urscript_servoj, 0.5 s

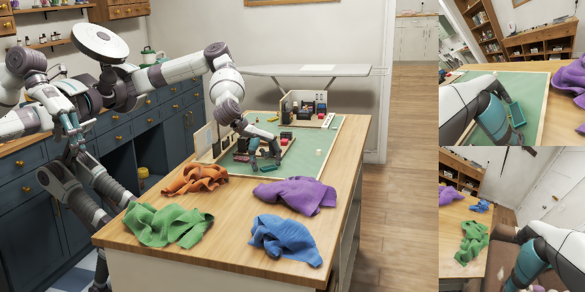R joints 132 99 -60 116 -97 92 -145, 523 -605 300, 1 1 -100, 93 -36 1, 119, tips 21 -14 152, 30 130 154, 6 130 155. L joints 144 18 -117 90 67 -79 128, 886 -1 33, 17 -13 -98, -69 -73 -2, 50, tips 22 -10 154, 21 -106 155, 9 -54 93. Torso joints 276. Base. Camera 1431 -1428 670, -43 83 -34, 90 44 -7
servoj([2.3112, 1.7339, -1.0470, 2.0316, -1.6947, 1.6140, -2.5244]) # right
rq_move(0) # right
set_thumb([0.021, -0.014, 0.152]) # right
set_index([0.030, 0.130, 0.154]) # right
set_middle([0.006, 0.130, 0.155]) # right
servoj([2.5060, 0.3061, -2.0342, 1.5729, 1.1695, -1.3725, 2.2327]) # left
rq_move(148) # left
set_thumb([0.022, -0.010, 0.154]) # left
set_index([0.021, -0.106, 0.155]) # left
set_middle([0.009, -0.054, 0.093]) # left
set_torso([0.276])
set_base([0.000, 0.000, 0.0000])

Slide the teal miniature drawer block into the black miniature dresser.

servoj([2.3110, 1.7330, -1.0471, 2.0313, -1.6952, 1.6143, -2.5240]) # right
servoj([2.5061, 0.3057, -2.0371, 1.5750, 1.1655, -1.3734, 2.2337]) # left
rq_move(190) # left
set_thumb([0.021, -0.014, 0.154]) # left
set_index([0.021, -0.096, 0.155]) # left
